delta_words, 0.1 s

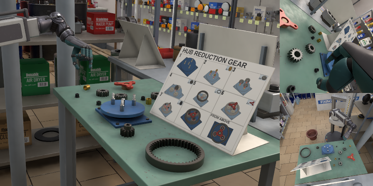R -228 336 1435, 10 95 -28, 97 -16 -17, 24, tips 15 18 122, 15 78 123, 6 36 87, -9 31 78, -18 32 70. Base. Camera 480, 1 30 95, 100 -5 0

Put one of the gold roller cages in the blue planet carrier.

R left 3 down 2 away 38 tipaway 8 cw 4 tipright 1 open 1t500500500i500499500m500500500r500500500l500500500 B500500500
